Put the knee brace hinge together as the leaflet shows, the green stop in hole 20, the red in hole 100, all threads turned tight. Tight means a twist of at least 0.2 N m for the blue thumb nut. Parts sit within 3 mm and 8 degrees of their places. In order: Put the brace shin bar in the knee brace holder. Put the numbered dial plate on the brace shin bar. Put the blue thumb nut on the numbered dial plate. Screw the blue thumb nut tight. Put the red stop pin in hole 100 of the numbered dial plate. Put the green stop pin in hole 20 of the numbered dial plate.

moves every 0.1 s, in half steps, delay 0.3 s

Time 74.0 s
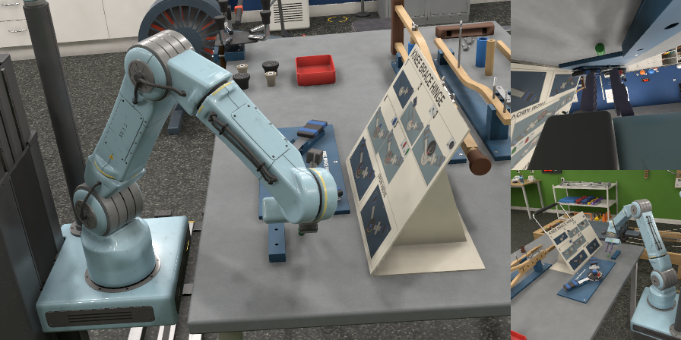C528 R513674527502565576400499503019e456594528

hold
R497510500
R494522500
R494526500501500499500
R496524499
R499524499
R499522499
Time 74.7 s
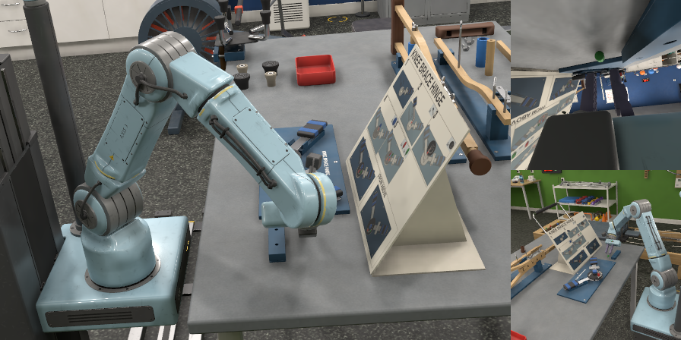C528 R512677528502565576400499503019e456595527

R500512500
hold
hold
hold
R500500500500500500488
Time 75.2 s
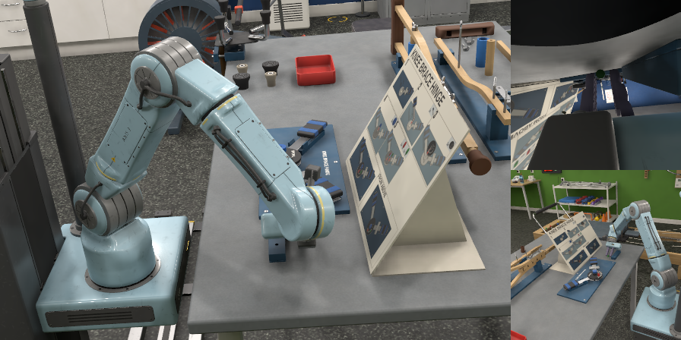C528 R511682528502565576400500503019e458597526

hold
hold
hold
hold
hold
R499486501497496500500
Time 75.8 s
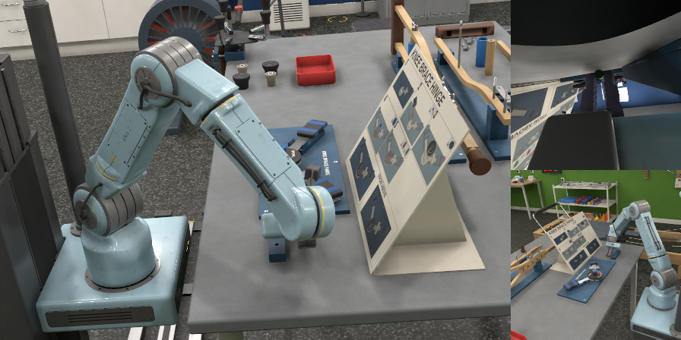C528 R511682528502565576400500503011e458597526

R496458504494490500500
R491448519486472498500
R486462533473448494500
R484482542464432492500
R481492542464428486500
R484496542466428480500
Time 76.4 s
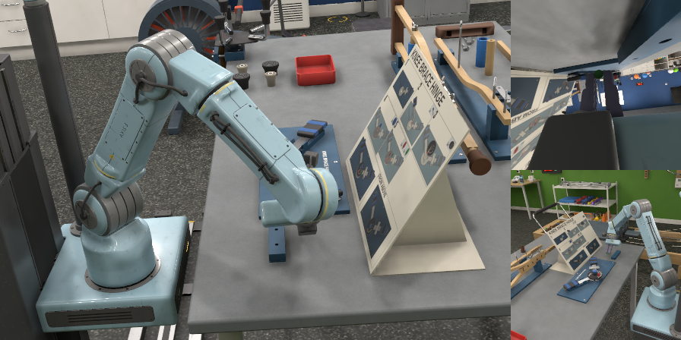C528 R510675529495569572400500493010e456594529

R486496542469426477500
R489498542472426474500
R491496543476428470500
R492494544481428464500
R494494546485428462500
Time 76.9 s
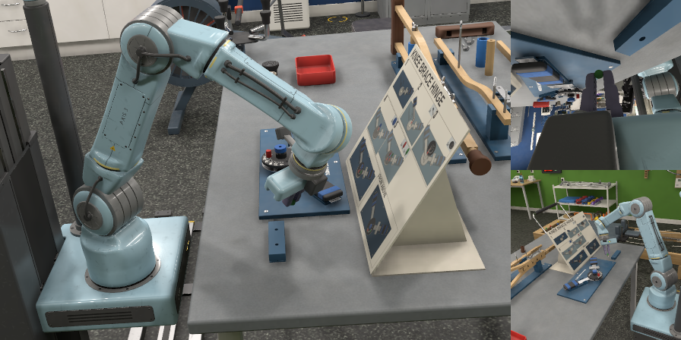C528 R506672541471590533427501431010e452587544

R495494547491428462500
R495494550498428460500
R495494553504426460500
R495492553508428461500
R497492551512434465500
